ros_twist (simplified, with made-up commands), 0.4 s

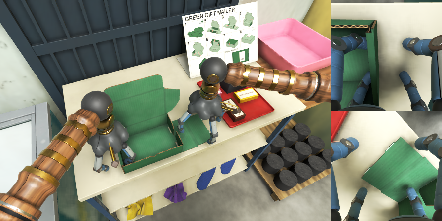R 681 -214 854, 0 0 -100, 22 98 0, 145, tips 0 -83 179, 82 0 179, 0 82 179, -82 0 179. L 748 146 843, 1 5 -100, -59 81 4, 90, tips 0 55 179, 55 0 179, 0 -55 179, -55 0 179. Base. Camera 362 152 1530, 53 -32 -78, -53 -85 0

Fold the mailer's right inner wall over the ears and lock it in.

right_twist: {linear: {x: 0.000, y: -0.001, z: -0.038}, angular: {x: -0.01, y: 0.00, z: 0.08}}
right_gripper: {position: 0.145}
right_thumb: {thumb_x: 0.000, thumb_y: 0.000, thumb_z: 0.000}
right_index: {index_x: 0.000, index_y: 0.000, index_z: 0.000}
right_middle: {middle_x: 0.000, middle_y: 0.000, middle_z: 0.000}
right_ring: {ring_x: 0.000, ring_y: 0.000, ring_z: 0.000}
left_twist: {linear: {x: 0.000, y: 0.000, z: 0.000}, angular: {x: 0.00, y: 0.00, z: 0.00}}
left_gripper: {position: 0.087}
left_thumb: {thumb_x: 0.000, thumb_y: 0.000, thumb_z: 0.000}
left_index: {index_x: 0.000, index_y: 0.000, index_z: 0.000}
left_middle: {middle_x: 0.000, middle_y: 0.000, middle_z: 0.000}
left_ring: {ring_x: 0.000, ring_y: 0.000, ring_z: 0.000}
cmd_vel: {linear: {x: 0.000, y: 0.000}, angular: {z: 0.000}}
